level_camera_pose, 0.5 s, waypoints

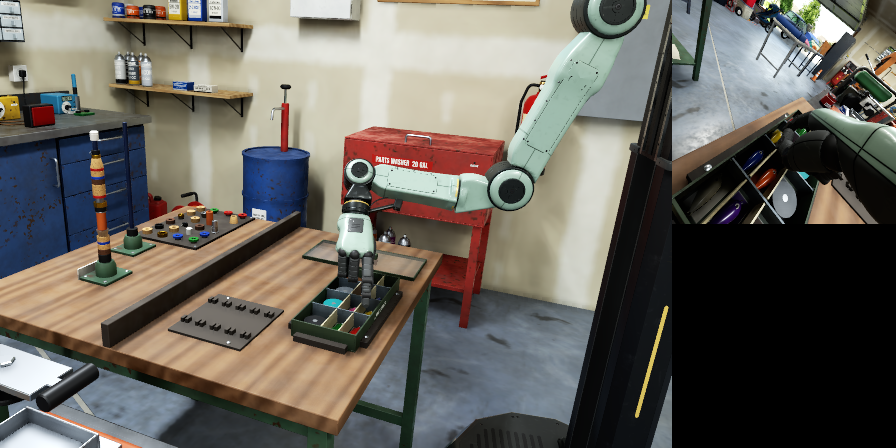R 78 518 1110, -1 100 -5, -8 -5 -100, 0, tips 42 93 113, 37 130 146, 7 48 77, -14 45 71. Base. Camera 562, 2 32 95, 100 -5 0
R520630528499600495492495400000t500500500i500500500m500500500r500500500 B500500500

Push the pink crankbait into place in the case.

R517631531498600496467495406000i500501500
